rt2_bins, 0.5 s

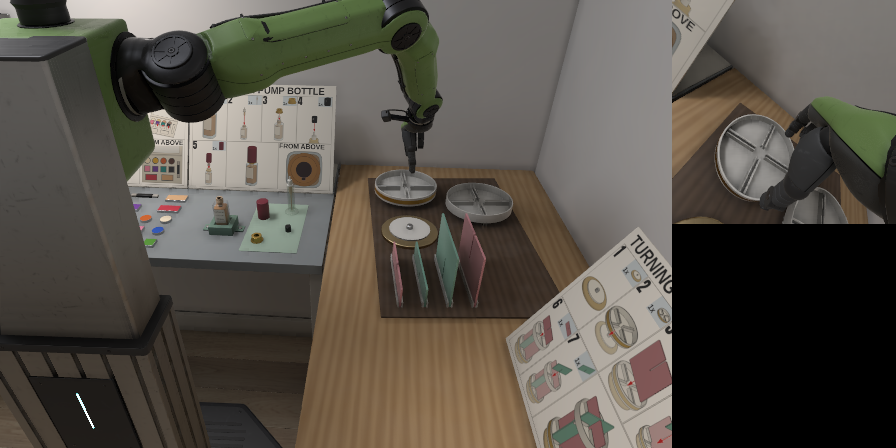R 499 -559 140, -1 -8 -100, 100 3 -1, 56, tips 15 -1 124, 15 95 125, 6 44 74, -10 40 66. Base. Camera -606 -423 670, 83 4 -55, 5 -100 0

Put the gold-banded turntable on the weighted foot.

0 128 128 89 128 128 128 108 128 128 128 128 128 128 128 128 128 128 128 128 128 128 128
